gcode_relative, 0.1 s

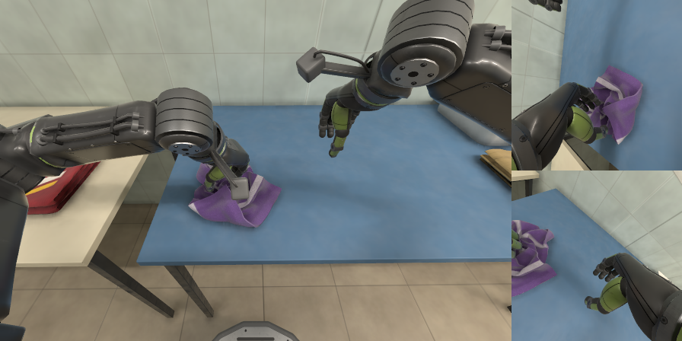R 437 -150 999, -1 0 -100, 100 -1 -1, 47, tips 15 16 124, 21 78 126, 4 78 126, -13 78 122, -28 80 109. L 410 74 907, 12 36 -93, -70 69 18, 44, tips 15 -17 124, 21 -76 125, 4 -76 125, -12 -77 121, -28 -79 110. Base. Head 0 45. Camera 103 -1 1248, 71 0 -71, 0 -100 0

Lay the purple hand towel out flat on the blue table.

T2 G91 G1 X-2.0 Y-4.8 Z-6.0 A1.3 B0.4 C-2.8 S44.5
